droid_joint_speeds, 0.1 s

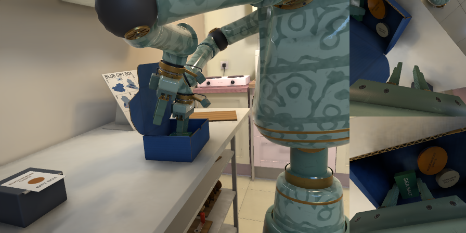R joints 80 21 -113 98 83 -76 107, 419 -72 896, 16 0 -99, -6 100 -1, 46. L joints 80 49 -98 135 79 -101 150, 379 178 1017, 38 2 -92, -44 88 -17, 30. Torso joints 431. Base. Camera 33 823 1173, 41 -89 -21, -91 -40 -8

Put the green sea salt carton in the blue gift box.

[-0.11, -0.03, -0.01, -0.13, -0.10, 0.08, -0.06, 0.60, 0.00, -0.01, 0.00, -0.01, 0.00, 0.00, 0.00, 0.73, 0.000, 0.000, 0.000, 0.00]
